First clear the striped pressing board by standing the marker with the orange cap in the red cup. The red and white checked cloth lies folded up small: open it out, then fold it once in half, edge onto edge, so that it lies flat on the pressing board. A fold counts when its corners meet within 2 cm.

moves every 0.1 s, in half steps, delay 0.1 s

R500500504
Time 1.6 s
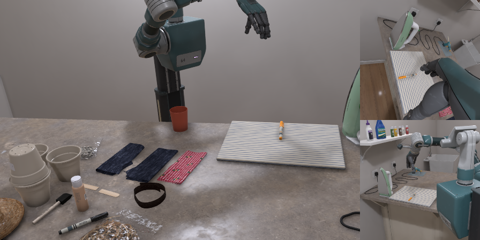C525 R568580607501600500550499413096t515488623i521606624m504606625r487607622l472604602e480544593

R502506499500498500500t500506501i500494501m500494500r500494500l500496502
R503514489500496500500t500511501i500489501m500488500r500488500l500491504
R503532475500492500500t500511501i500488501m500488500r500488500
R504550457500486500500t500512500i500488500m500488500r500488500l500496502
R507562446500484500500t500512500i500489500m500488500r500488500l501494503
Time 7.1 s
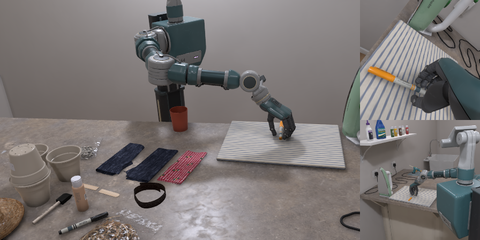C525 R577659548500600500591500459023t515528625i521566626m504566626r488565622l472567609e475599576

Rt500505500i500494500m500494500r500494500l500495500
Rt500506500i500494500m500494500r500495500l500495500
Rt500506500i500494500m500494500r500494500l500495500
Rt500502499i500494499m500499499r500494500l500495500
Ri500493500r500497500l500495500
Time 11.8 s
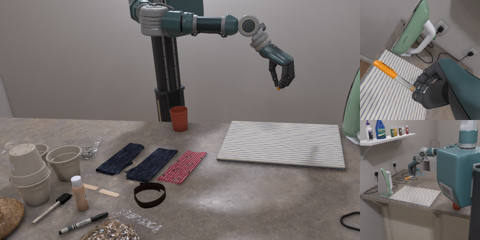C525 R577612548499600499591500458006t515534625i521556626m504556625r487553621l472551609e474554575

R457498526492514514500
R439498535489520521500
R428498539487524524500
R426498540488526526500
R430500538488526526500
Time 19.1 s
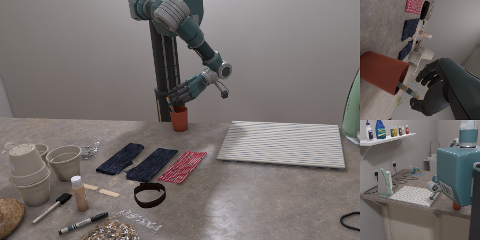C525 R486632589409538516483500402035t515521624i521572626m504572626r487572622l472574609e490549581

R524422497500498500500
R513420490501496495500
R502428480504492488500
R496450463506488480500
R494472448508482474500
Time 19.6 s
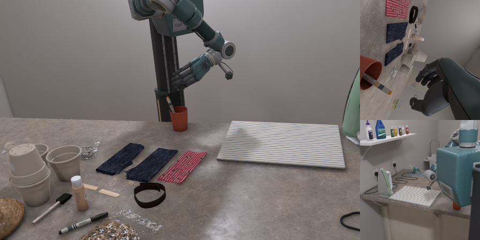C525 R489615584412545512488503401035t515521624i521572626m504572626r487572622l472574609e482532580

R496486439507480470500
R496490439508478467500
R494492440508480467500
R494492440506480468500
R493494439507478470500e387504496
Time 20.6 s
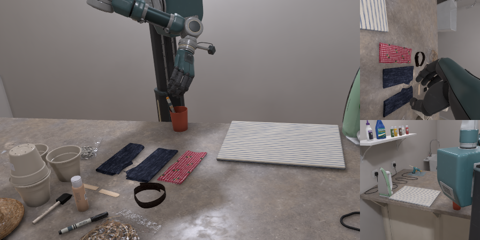C525 R488612552446584495529513405035t515521624i521572626m504572626r487572622l472574609e434531578

R495504438508480467500e420538526
R494518436508478467500
R493544434508480467500
R492568432507480470500
R493584431507482470500
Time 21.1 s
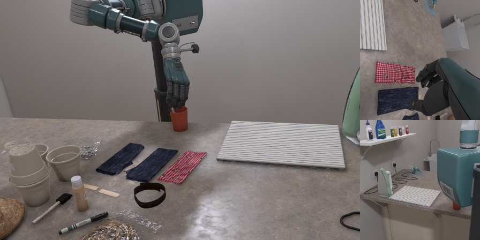C525 R486620532474596495550509414035t515521624i521572626m504572626r487572622l472574609e413543584

R494588433507482470500
R494588436507482470500
R492580441507484473500
R496562455504488479500
R498542471502492485500
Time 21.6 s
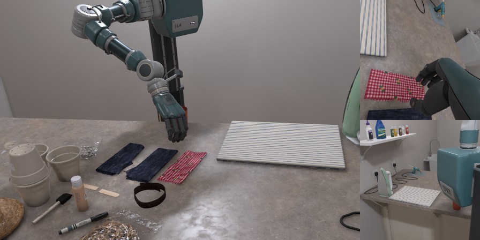C525 R486639517496600499563502422035t515521624i521572626m504572626r487572622l472574609e414551583

R502520487e517510490
hold
hold
hold
hold
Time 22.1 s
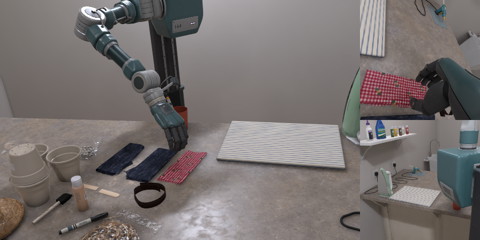C525 R486643514500600500565499424035t515521624i521572626m504572626r487572622l472574609e417554581

hold
R503498505
R504498507
hold
hold
hold
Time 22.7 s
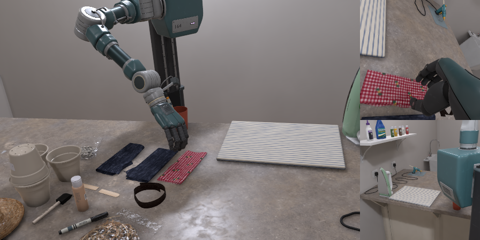C525 R486643514500600500565499424035t515521624i521572626m504572626r487572622l472574609e417554581

R505518504t500502500i500499500m500498500r500499500l500499500
R507538503
R510564501499500498500
R512576500
R508568502497500499500
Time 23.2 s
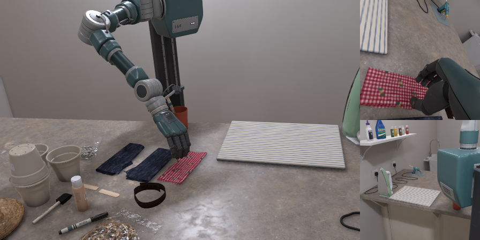C525 R488655514501600500565499424032t515523624i521571626m504570625r487571622l472573609e422559579

R505546504
R501524506
R500510507
R501502506
hold
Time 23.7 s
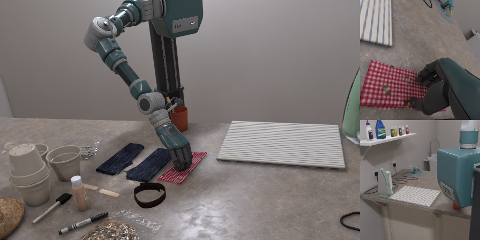C525 R488662513501600499565498424032t515523624i521571626m504570625r487571622l472573609e425563579

hold
hold
R501500506
R501502506
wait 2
Rt501500500i500500499
R501500506t500502500i500496500m500497500r500497500l500497500
Rt500504500i500495500m500495500r500495500l500495500
Rt500505500m500495500r500495500l500495500
Rt500505500i500494500m500495500r500495500l500495500
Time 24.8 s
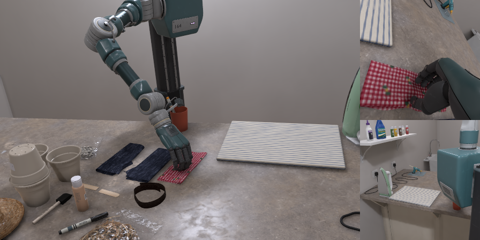C525 R488662513501600499565498424025t515526624i521566626m504566625r487567622l472569609e425563579

Rt500504500i500494500m500495500r500495500l500494500
Rt500504500i500494500m500495500r500495500l500494500
Rt500504500i500494500m500494500r500494500l501494500
Rt500505500i500494500m500494500r500494500l501494500
Rt500505500i500493500m500494500r500494500l500494500
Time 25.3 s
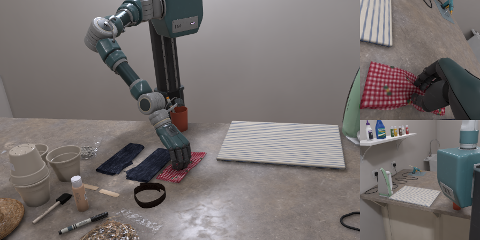C525 R488662513501600499565498424010t515532625i521558626m504557626r487558622l473559610e425563579

Rt500505500i500493500m500494500r500494500l500494500
Rt500505500i500493499m500494500r500494500l500494500
Rt500506500i500493498m500494500r500494500l500494500
Rt500507499m500494499r500494500
Rt501504499i499497499m500498499
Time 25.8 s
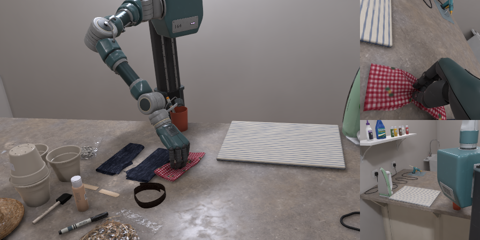C525 R488662513501600498565498424000t514535626i522551626m504550627r487550622l472551610e425563579

Rt501510497i499494498m500497498
Rt501514496i499492497m501496498
hold
Rl500499500
R500500504
R502490503
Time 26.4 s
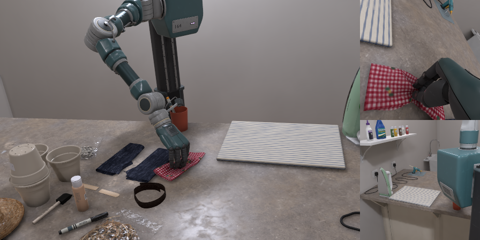C525 R488662513501600498565498424000t515536625i522551626m504550626r487547622l472549610e425563579

R505478501
R506468499
R507468500
R505478501
R503490505
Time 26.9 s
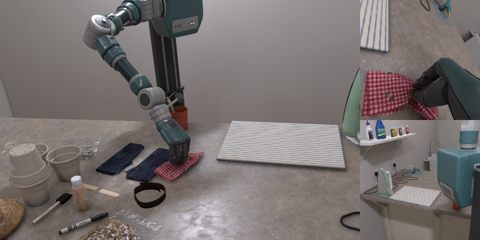C525 R489656512501600498565498424000t515536625i522551626m504551627r487547622l472549610e424561579

hold
hold
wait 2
R503488505
R506476506
R512458504
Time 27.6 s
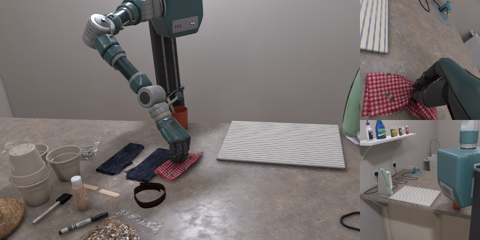C525 R489655512501600499565498424000t515536625i522551626m504551627r487547622l472549610e424560579

R516446507e494474501
R519436507e492468502
R523434514501498502500e494468501
R533440527504496502500
R545446543505496504500
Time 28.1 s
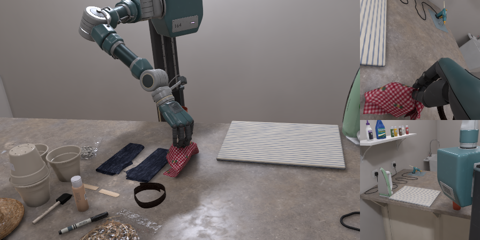C525 R494641513501600499566499425000t515536625i522551626m504551627r487546622l472549610e422553579

R554454558505494504500
R559458567506492506500
R559462567506492506500
R559462567506492506500
R559468567506492506500e530476491
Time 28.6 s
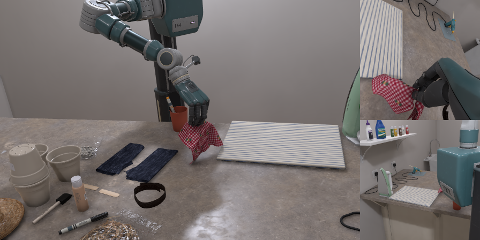C525 R509629530496600504570505429000t515536625i522551626m504551627r487546622l472549610e425546579

R563474569506492506500e536478490
R568484569506492506500e548480487
R570494569506492506500
R570500569506492506500
R570502569506492506500
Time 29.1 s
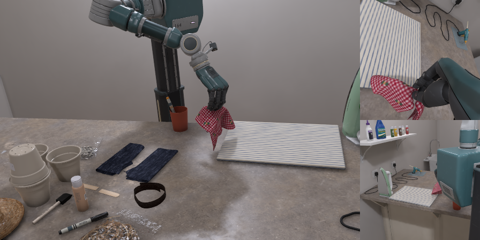C525 R525625547490599508575513435000t515536625i522551626m504551627r487546622l472549610e437542576

R568502566505492504500
R563502560505494504500
R547502546502496503500
R531500532501496502500
R516500518
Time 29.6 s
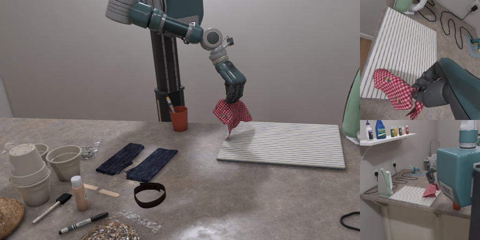C525 R538626559486599511577517439000t515536625i522551626m504551627r487546622l472549610e448541574

hold
hold
hold
hold
hold
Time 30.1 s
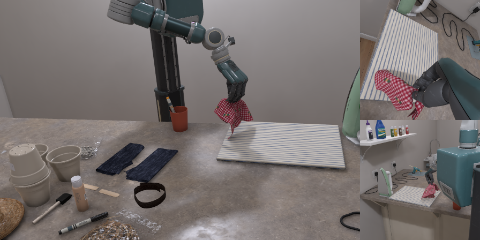C525 R539626560487599511578517439000t515536625i522551626m504551627r487546622l472549610e450542574

hold
hold
hold
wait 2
R505508501501500502500
R513518499502500503500
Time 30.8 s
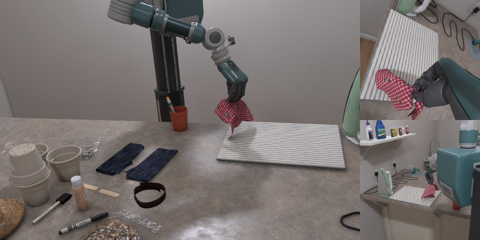C525 R539626560487599511578517440000t515536625i522551626m504551627r487546622l472549610e450542574

R524534497503500505500
R534546494503500505500
R540554489504500507500
R545556489508500509500
R548554487509500511500
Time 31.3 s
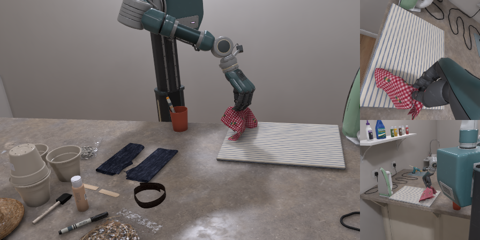C525 R547637558481597515577524440000t515536625i522551626m504551627r487546622l472549610e464550574

R550552486508500514500
R550548486507500512500
R551544488508500509500
R551540488504500507500
R551534488502500503500
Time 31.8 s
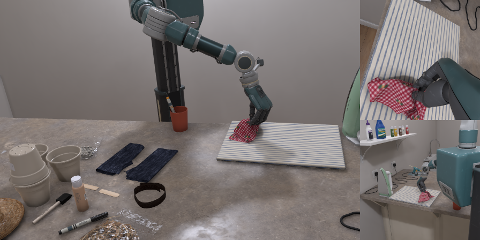C525 R558649555472593522574536443000t515536625i522551626m504551627r487546622l472549610e480560577

R548528487
R544524487
R533518492
R522512498
R512504500
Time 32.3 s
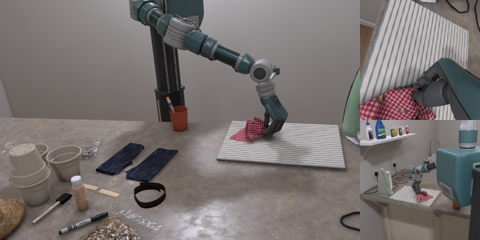C525 R570656551470593524573538443000t515536625i522551626m504551627r487546622l472549610e497572587

hold
hold
hold
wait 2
R498496504
hold
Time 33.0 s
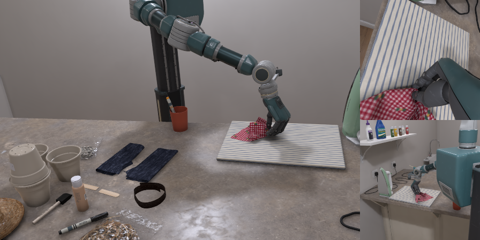C525 R571657551471593523573537443000t515536625i522551626m504551627r487546622l472549610e497572587

hold
R499498503
hold
hold
Rt501512497i499493498m500496498r500502500l500501500
Rt501504498i499502500m500504499r500508500l499507501
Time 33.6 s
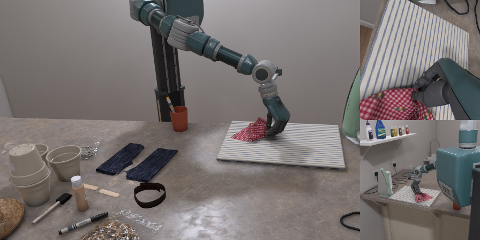C525 R570657550471593523573537443000t515536625i522551626m504551627r487547622l472549610e497572587

Rt500493499i500513501m500511499r500518501l499517501
Rt501488499i500515500m500515500r500519501l500518500
Rt500487500i500517500m500513500r501511499l501517499
Ri500511499m500510500r500508499l501509499
Rt500497500i500505499r500505499
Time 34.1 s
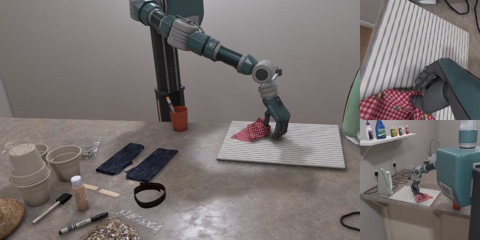C525 R570657551471593523573537443029t515524625i521569626m504568626r488567622l472572610e497572587

hold
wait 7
R500494504
R504488502497500499500
R510480501495500496500
R513470499494500494500
